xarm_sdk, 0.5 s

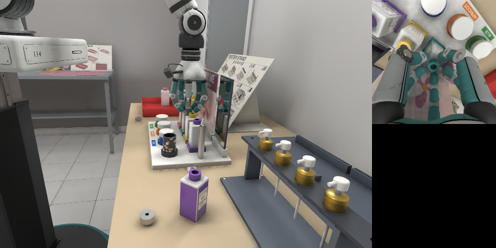R 535 116 107, 0 0 -100, 0 100 0, 34, tips 0 -25 146, 24 -8 147, 15 20 146, -15 20 147, -24 -8 147. Base. Camera 568 -597 299, -5 94 -33, 100 7 3
arm.set_servo_cartesian([534.7, 116.0, 106.8, 180.0, 0.1, 179.8])
arm.set_gripper_position(184)
arm.move_thumb(0.0, -25.1, 146.4)
arm.move_index(23.7, -7.7, 146.9)
arm.move_middle(14.9, 20.2, 146.3)
arm.move_ring(-14.6, 20.5, 146.7)
arm.move_little(-23.5, -7.6, 146.5)
base.move(0.0, 0.0, 0.0)

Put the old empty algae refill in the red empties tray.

arm.set_servo_cartesian([534.4, 115.6, 106.8, 180.0, 0.1, 179.8])
arm.set_gripper_position(129)
arm.move_thumb(0.0, -19.3, 146.4)
arm.move_index(16.1, -5.2, 147.0)
arm.move_middle(11.1, 15.8, 146.4)
arm.move_ring(-11.5, 15.9, 146.7)
arm.move_little(-18.5, -6.6, 146.5)
base.move(-0.1, 0.0, 0.0)
